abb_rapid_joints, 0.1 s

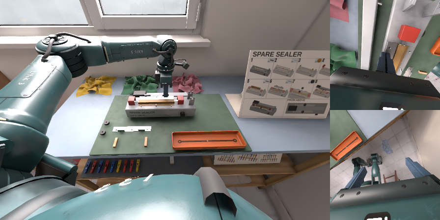R joints 143 70 -107 109 -61 115 -137, 337 -341 305, 0 1 -100, 0 -100 -1, 110. L joints 98 31 -99 79 -83 86 -23, 542 162 92, 0 0 -100, -94 -34 0, 2. Torso joints 247. Base. Head 18 45. Camera 107 25 438, 67 22 -71, 31 -95 0
T_ROB_R: MoveAbsJ [143.0,69.8,-106.9,109.4,-60.7,114.6,-136.6], vmax, fine, tool0;
T_ROB_R: g_MoveTo 110.0;
T_ROB_L: MoveAbsJ [97.7,30.6,-99.0,79.1,-82.8,86.2,-22.6], vmax, fine, tool0;
T_ROB_L: g_MoveTo 2.0;
Set_torso [247.1];
Set_base [0.0,0.0,0.0];
Set_head [17.9,44.9];

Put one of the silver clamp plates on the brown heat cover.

T_ROB_L: MoveAbsJ [97.3,30.6,-99.1,79.1,-83.0,85.9,-22.6], vmax, fine, tool0;
T_ROB_L: g_MoveTo 0.3;
Set_base [-0.1,0.1,0.0];
